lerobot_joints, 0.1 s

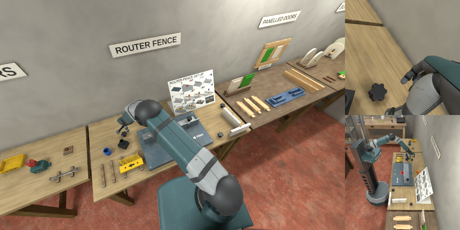R joints -35 67 75 1 0, 611 411 92, 0 0 -100, 82 58 0, 37, tips 15 11 124, 15 83 125, 6 43 74. Torso joints 830. Base. Camera 15 160 925, 62 -11 -78, -17 -99 0
{"j1.pos": -35.5, "j2.pos": 67.5, "j3.pos": 75.0, "j4.pos": 0.6, "j5.pos": 0.3, "grip.pos": 39, "thumb_x.pos": 14.6, "thumb_y.pos": 10.6, "thumb_z.pos": 124.3, "index_x.pos": 15.2, "index_y.pos": 82.8, "index_z.pos": 125.4, "middle_x.pos": 6.0, "middle_y.pos": 43.3, "middle_z.pos": 74.1, "t1.pos": 829.7, "forward.pos": 0.0, "left.pos": 0.0, "turn_left.pos": 0.0}

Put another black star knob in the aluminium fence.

{"j1.pos": -37.0, "j2.pos": 71.4, "j3.pos": 69.5, "j4.pos": 2.1, "j5.pos": 0.3, "grip.pos": 39, "thumb_x.pos": 14.7, "thumb_y.pos": 10.3, "thumb_z.pos": 124.4, "index_x.pos": 15.2, "index_y.pos": 83.0, "index_z.pos": 125.5, "middle_x.pos": 6.1, "middle_y.pos": 43.1, "middle_z.pos": 74.1, "t1.pos": 829.8, "forward.pos": -0.1, "left.pos": 0.0, "turn_left.pos": 0.0}
